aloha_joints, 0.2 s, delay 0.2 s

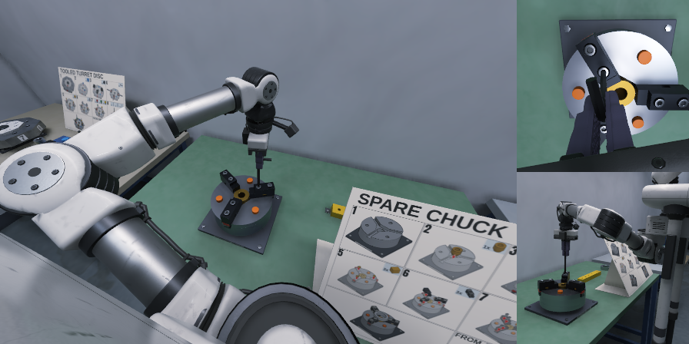R joints -85 111 74 113 64 95 -135, 623 167 263, 0 0 -100, -97 -23 0, 8. Torso joints 668. Base. Camera 247 29 613, 67 25 -70, 35 -94 0
[-1.489, 1.945, 1.298, 1.968, 1.120, 1.656, -2.354, 0.07, 0.668, 0.000, 0.000, 0.000]

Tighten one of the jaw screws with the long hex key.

[-1.490, 1.944, 1.312, 1.977, 1.126, 1.642, -2.392, 0.00, 0.668, 0.000, 0.000, 0.000]
